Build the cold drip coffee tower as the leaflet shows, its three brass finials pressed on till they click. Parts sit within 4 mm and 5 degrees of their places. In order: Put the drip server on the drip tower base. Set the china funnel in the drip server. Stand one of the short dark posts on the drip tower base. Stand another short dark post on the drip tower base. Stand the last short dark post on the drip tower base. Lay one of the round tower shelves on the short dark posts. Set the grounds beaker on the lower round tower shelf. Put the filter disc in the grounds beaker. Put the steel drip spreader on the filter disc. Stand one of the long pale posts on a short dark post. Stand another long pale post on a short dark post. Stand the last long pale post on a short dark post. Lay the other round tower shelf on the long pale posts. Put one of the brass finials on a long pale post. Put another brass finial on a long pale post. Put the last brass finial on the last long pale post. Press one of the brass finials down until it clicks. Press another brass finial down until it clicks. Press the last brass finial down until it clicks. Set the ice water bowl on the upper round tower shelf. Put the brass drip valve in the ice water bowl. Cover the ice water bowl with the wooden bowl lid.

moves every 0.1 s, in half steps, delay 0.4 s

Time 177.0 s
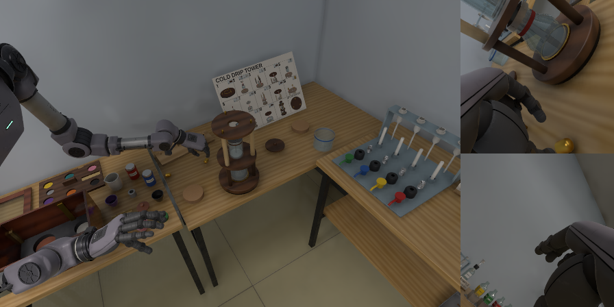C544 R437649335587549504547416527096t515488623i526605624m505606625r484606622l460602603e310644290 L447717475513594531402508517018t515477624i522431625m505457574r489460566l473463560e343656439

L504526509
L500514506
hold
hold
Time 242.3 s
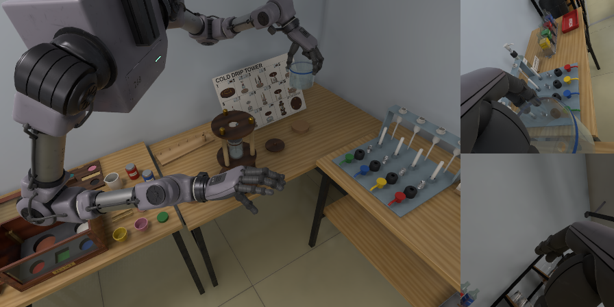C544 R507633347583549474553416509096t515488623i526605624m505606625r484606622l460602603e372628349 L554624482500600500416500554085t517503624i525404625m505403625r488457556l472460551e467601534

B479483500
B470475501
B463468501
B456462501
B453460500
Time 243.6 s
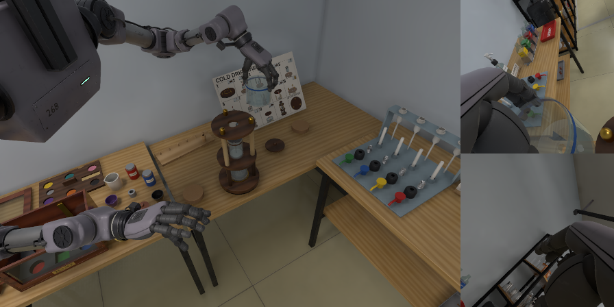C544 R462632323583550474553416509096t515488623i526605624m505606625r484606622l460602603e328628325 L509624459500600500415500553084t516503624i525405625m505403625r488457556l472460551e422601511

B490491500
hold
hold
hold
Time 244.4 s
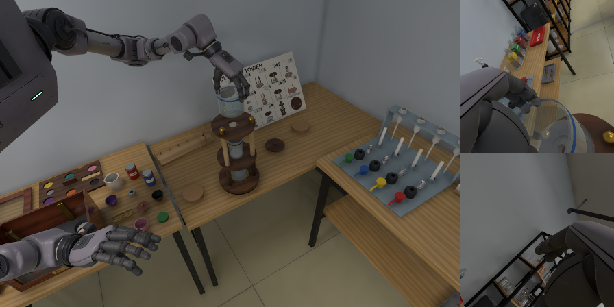C544 R442632312583549474553416509096t515488623i526605624m505606625r484606622l460602603e307628313 L488623447500600500415500553084t515503624i525405625m505403625r488457556l472460551e400601499

L496534506
L495528504
hold
hold
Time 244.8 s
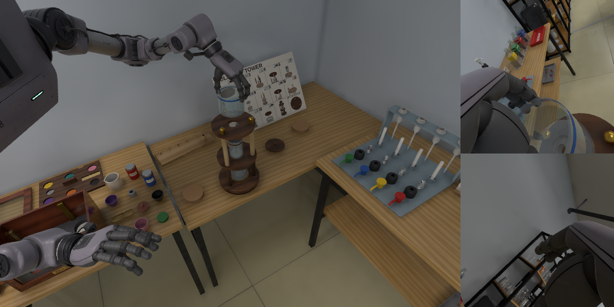C544 R442632312583549474553416509096t515488623i526605624m505606625r484606622l460602603e307628313 L488623448500600500415500553084t515503624i525405625m505403625r488457556l472460551e400601499

hold
hold
hold
hold
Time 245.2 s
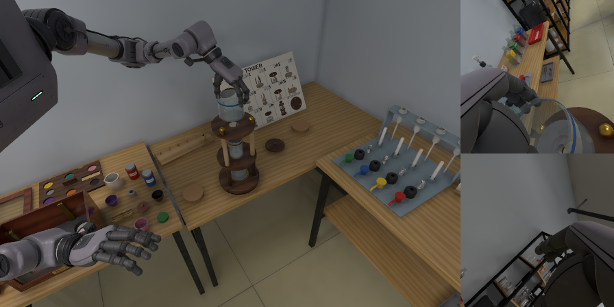C544 R441632312583549474553416509096t515488623i526605624m505606625r484606622l460602603e307628313 L487629448500600500415500553084t515503624i525405625m505403625r488457556l472460551e398603499

L502496499
hold
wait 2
L497518499501500497500
L497536497500500494500
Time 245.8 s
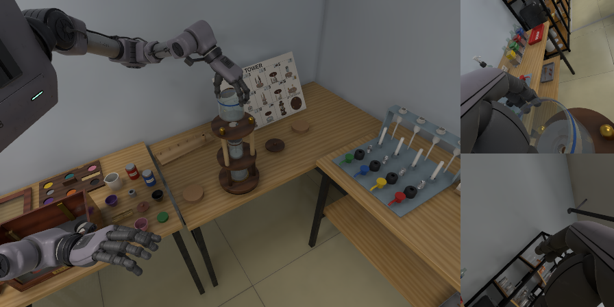C544 R441632312583549474553416509096t515488623i526605624m505606625r484606622l460602603e307628313 L487628448500600500415500553084t515503624i525405625m505403625r488457556l472460551e398603499

L496542495
L497534499
L500526500
L501520502
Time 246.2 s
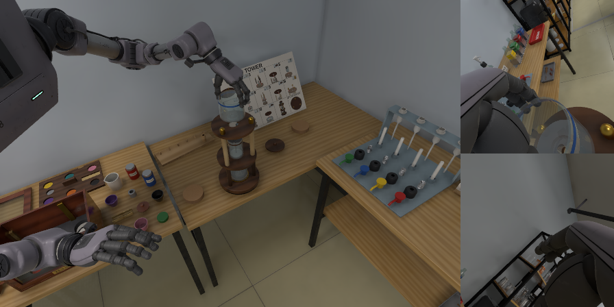C544 R442632312583549474553416509096t515488623i526605624m505606625r484606622l460602603e307628313 L487631448501600500415501553084t515503624i525405625m505403625r488457556l472460551e397604498

hold
L500502500
hold
hold
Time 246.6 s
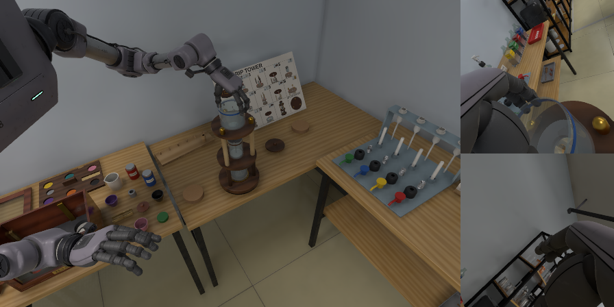C544 R441632312583549474553416509096t515488623i526605624m505606625r484606622l460602603e307628313 L487638448503600499415503553084t515503624i525405625m505403625r488457556l472460551e394609495

hold
L498504501t501484501i499509501m500508500
Lt499500500i500501500m500501500
Lt500501500i500499500m500499500
hold
Lt500499500i500499500m500499500
Lt500500501i500499500m500499500
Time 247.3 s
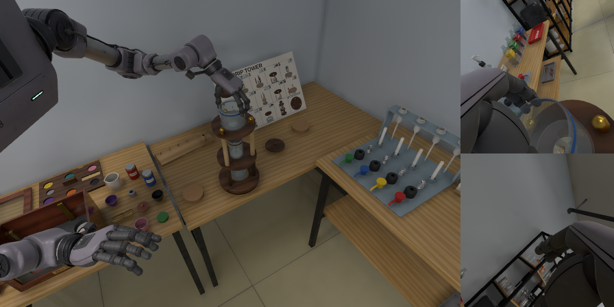C544 R442632312583549474553416509096t515488623i526605624m505606625r484606622l460602603e307628313 L487638448503600499415503553085t515504624i525405625m505403625r488457556l472460551e393610494

Lt500504500i500495500m500495500r500500501
Lt501507498i501491499m500492500r500502505l500501504
Lt501506498m500494500r500501505
Lt501503499i500498500m500498500r500501505l500501504
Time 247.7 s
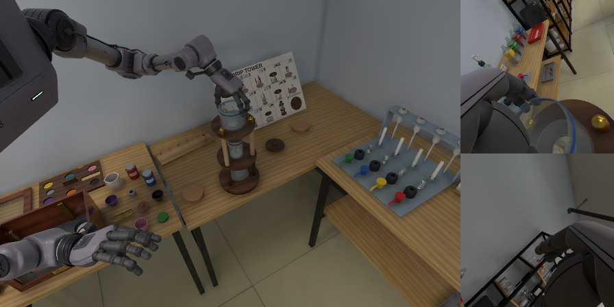C544 R442632312583549474553416509096t515488623i526605624m505606625r484606622l460602603e307628313 L487639448503600499415503553089t515506624i525403625m505401625r488457556l472460551e393611494

Lt500500501r500501505l500501504
Lt500498501r500501505l500501504
Li500501500l500501503
hold
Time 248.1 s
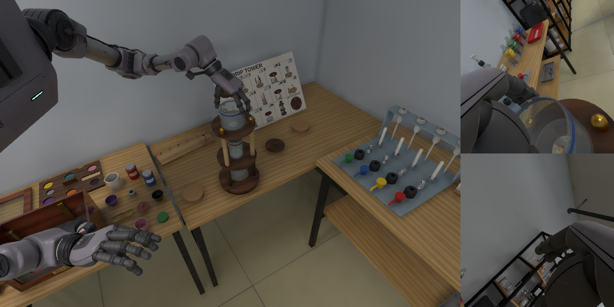C544 R441632312583549474553416509096t515488623i526605624m505606625r484606622l460602603e307628313 L487639448503600499415502553096t515513622i526393624m505394625r488459560l473461554e393611494

L503482503t499495501i499505501m500504500l500500501
L509454511500498500500t499492501i499508501m500508500
L524460531500490500500t500490501i499511501m500510500
L541504559501480502500t500490500i499511500m500510500
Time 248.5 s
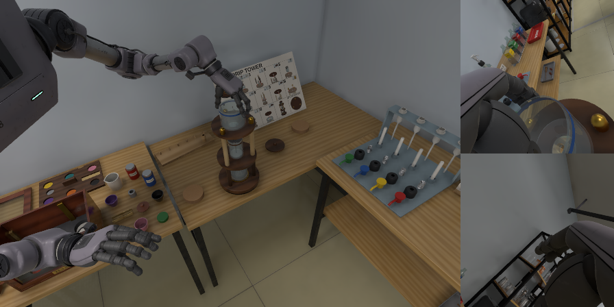C544 R441632312583549474553416509096t515488623i526605624m505606625r484606622l460602603e307628313 L487639448503600499415502553096t516512623i526396625m505394625r489460566l473462559e393611494

L543546573499476503500t500490500i499510500m500510500
L528572573500476500500t500489500i499510500m500511500
L507586570500474500500t500489500i499510500m500511500
L488594559500476500500t500489500i499511500m500511500
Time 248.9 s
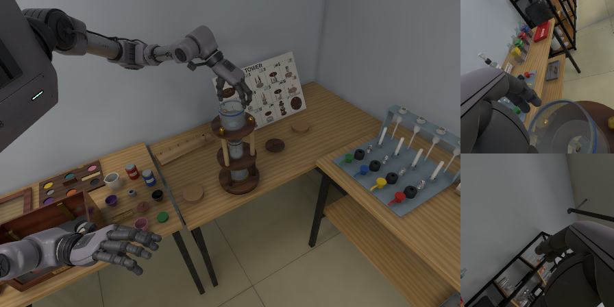C544 R442632312583549474553416509096t515488623i526605624m505606625r484606622l460602603e307628313 L490633453502600500413502549082t515502625i525406626m505404625r489460566l473462559e396604499

L475590545502482499500t500490500i499510500m500511500
L471580536502486499500t500492500i500505500m500505500
L468576533500486500500t500498500i500503500m500505500
L464584539500484500500t500501500m500500501
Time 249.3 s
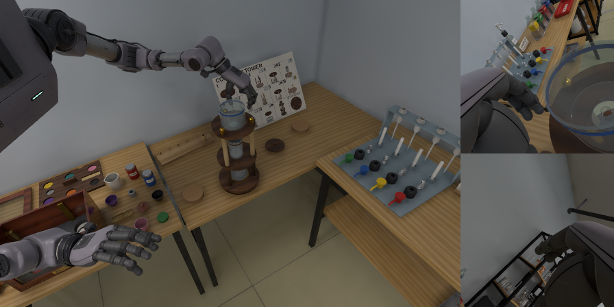C544 R441632312583549474553416509096t515488623i526605624m505606625r484606622l460602603e307628313 L495648468501600499405501532055t515489625i524419626m505417625r489460566l473462559e394606498

L460592545500484500500t500491498i499506499m500505499r500500499l500500499
L460596549500486500500t500499500i500501500m500501500r500500501l500501500
L463592556501486502500t500496499i500501499m500503499r500500501
L465586562503486501500t500502500i500498500m500499500l500500501
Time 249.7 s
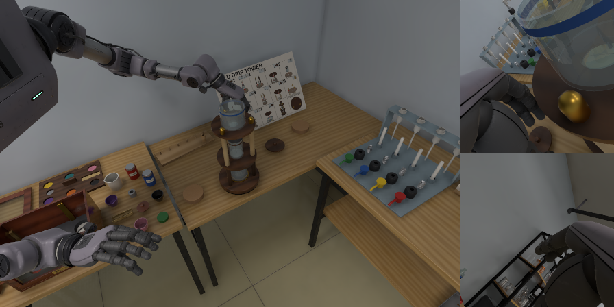C544 R442632312583549474553416509096t515488623i526605624m505606625r484606622l460602603e307628313 L488665476501600500402501521039t515481625i523427626m505426625r489460566l473462559e385609497

L468576559502488499500t500501500i500498500
L474562547500490500500
L484540530
L495518513500496500500
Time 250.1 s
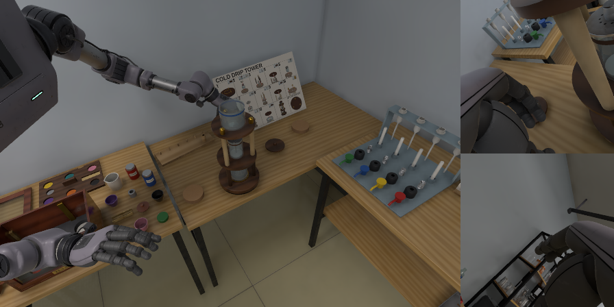C544 R441632312583549474553416509096t515488623i526605624m505606625r484606622l460602603e307628313 L480685487500600500401500511033t515477624i523429625m505429625r489460566l473463559e378614494

hold
L500500500
hold
L500510500t500497500i500503500m500503500
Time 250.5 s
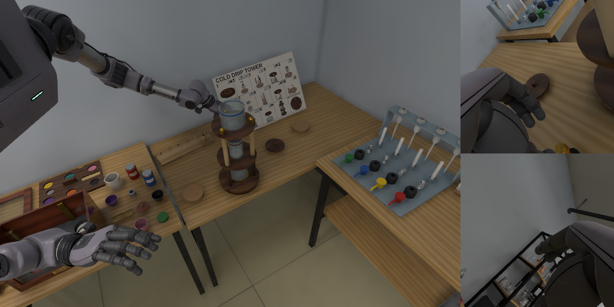C544 R442632312583549474553416509096t515488623i526605624m505606625r484606622l460602603e307628313 L475697496500600500400500505036t515478624i523428625m505427625r489460566l473462560e376617491

L500532500503502501500t500496500i500504500m500504500
L500548500i500504500m500504500
L501550497t500501500i500500501m500499500
L500544500t500496500i500502500m500502500r500500499l500500499
L500534500t500500501m500501501
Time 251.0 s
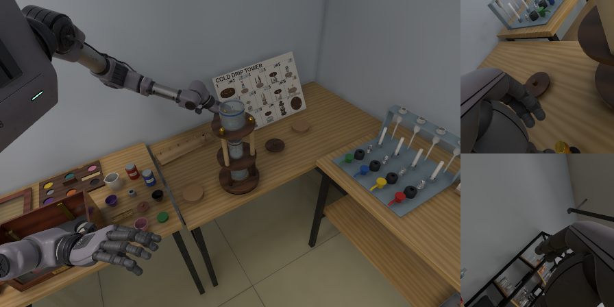C544 R442632312583549474553416509096t515488623i526605624m505606625r484606622l460602603e307628313 L475698496500600500400500504035t515478624i523428625m505428625r489460566l473462560e376617490

L500522500t500501500m500500501
Lt500495499i500504499m500503499r500500499
L500502500t500499500i500501500m500502500r500500501
Lm500502500r500500501
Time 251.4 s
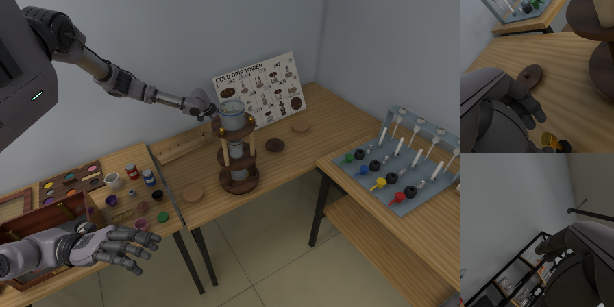C544 R441632312583549474553416509096t515488623i526605624m505606625r484606622l460602603e307628313 L475708496500600500400500505029t515475624i522431626m505431625r489460566l473462560e380623483

Lt500498500i500503500m500504500
Lt500496500i500504500m500505500
Lt500496500i500504500m500505500
Lt500496500i500504500m500505500
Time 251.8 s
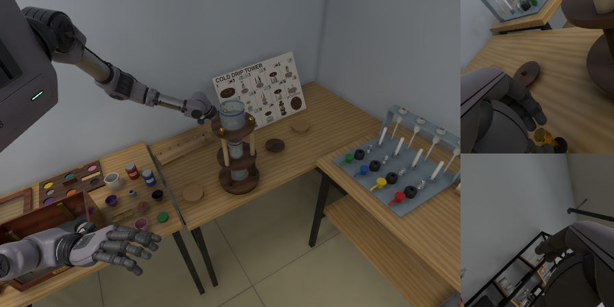C544 R442632312583549474553416509096t515488623i526605624m505606625r484606622l460602603e307628313 L475711496500600501400500505022t515472624i522435625m505434625r489460565l473462559e381624481

Lt500496500i500504500m500505500
Lt500496500i500504500
Lt500497499i500501500m500501499
Lt501491497i500502499m500503498r500500497l500500498
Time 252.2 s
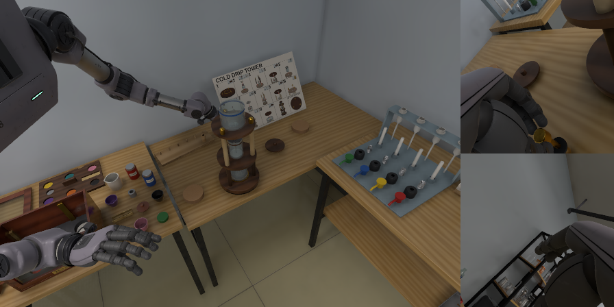C544 R442632312583549474553416509096t515488623i526605624m505606625r484606622l460602603e307628313 L475711496500600501400500505016t515469624i522438625m505438625r489460566l473462559e381625481

Lt501486495i500505498m500506497
Lr500500497l500500497
Li499507497m500508496r500500497
Lm500508497r500500497l500500498
